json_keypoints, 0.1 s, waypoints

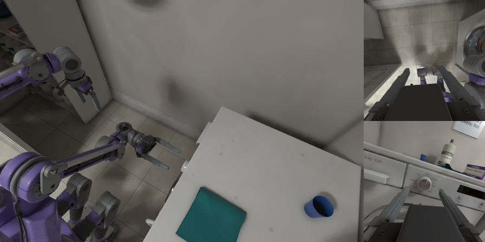R 405 -371 777, 0 -100 0, -98 0 21, 80. L 426 51 831, 0 0 -100, 0 -100 0, 80. Camera 123 -547 1527, 51 26 -82, 49 -87 3
{"right": {"points": [405.1, -250.6, 777.4, 453.7, -370.7, 766.6, 356.1, -370.5, 787.6]}, "left": {"points": [426.0, 51.5, 951.1, 425.6, 1.5, 831.2, 425.7, 101.5, 831.1]}}

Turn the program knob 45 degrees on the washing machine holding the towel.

{"right": {"points": [405.0, -272.5, 778.1, 449.1, -392.8, 767.5, 359.2, -392.3, 786.5]}, "left": {"points": [425.6, 51.4, 951.1, 425.6, 1.4, 831.2, 425.7, 101.4, 831.1]}}
